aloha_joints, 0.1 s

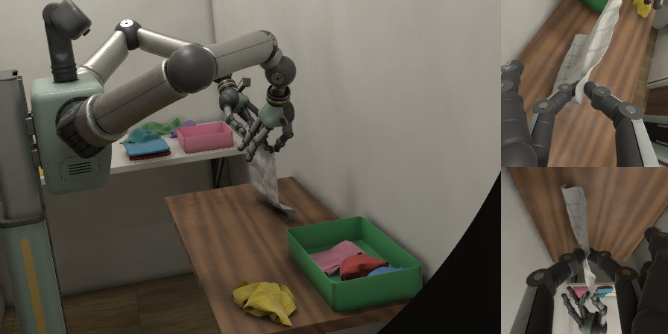R joints 126 47 -115 99 -66 39 -33, 548 -188 233, 0 42 -91, -100 -3 -1, 0, tips 0 -8 146, 23 77 145, 0 7 148, -23 84 143. L joints 130 44 -132 110 -17 34 -162, 541 51 233, 5 -73 -68, -93 -28 23, 0, tips 0 8 146, 23 -78 145, 0 -7 149, -23 -87 141. Torso joints 649. Base. Camera -3 -1859 686, 27 92 -27, 95 -30 -9
[2.265, 0.764, -2.302, 1.916, -0.296, 0.587, -2.828, 0.00, 0.000, 0.008, 0.146, 0.023, -0.078, 0.145, 0.000, -0.007, 0.149, -0.023, -0.087, 0.141, 2.192, 0.824, -2.004, 1.721, -1.150, 0.680, -0.576, 0.00, 0.000, -0.008, 0.146, 0.023, 0.077, 0.145, 0.000, 0.007, 0.148, -0.023, 0.084, 0.143, 0.649, 0.000, 0.000, 0.000]

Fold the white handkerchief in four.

[2.281, 0.781, -2.327, 1.970, -0.283, 0.554, -2.825, 0.00, 0.000, -0.003, 0.141, 0.023, -0.078, 0.145, 0.000, 0.012, 0.140, -0.023, -0.087, 0.141, 2.189, 0.863, -1.993, 1.787, -1.145, 0.654, -0.548, 0.00, 0.000, 0.003, 0.141, 0.023, 0.078, 0.145, 0.000, -0.010, 0.140, -0.023, 0.090, 0.139, 0.649, 0.000, 0.000, 0.000]
